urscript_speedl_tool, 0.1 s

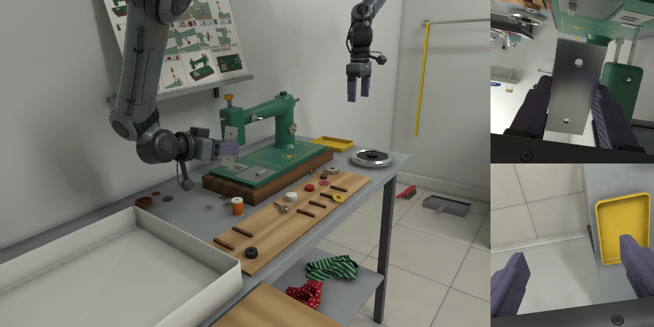R 404 267 1292, 0 100 0, -68 0 -73, 94. L -68 282 842, 65 29 70, -74 0 68, 43. Base. Camera 449, -3 36 93, 100 7 0

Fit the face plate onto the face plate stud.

speedl(in_tool([0.000, 0.000, 0.000, 0.00, 0.00, 0.00]), a=5) # right
rq_move(0) # right
speedl(in_tool([-0.041, 0.068, 0.056, -0.01, -0.67, 0.01]), a=5) # left
rq_move(164) # left
set_base([0.000, 0.000, 0.00])
